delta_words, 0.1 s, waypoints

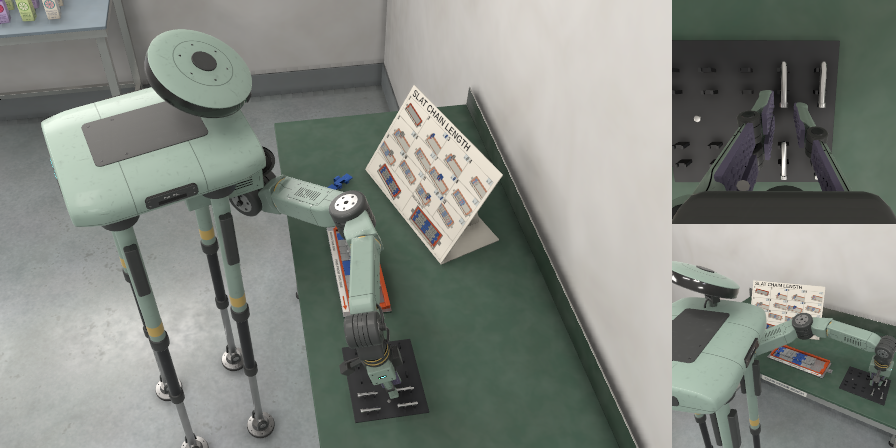R 117 1433 838, 28 96 4, 14 0 -99, 20. Base. Camera 2349, 0 73 68, 100 1 0

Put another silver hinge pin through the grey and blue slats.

R down 4 cw 1 B500500500
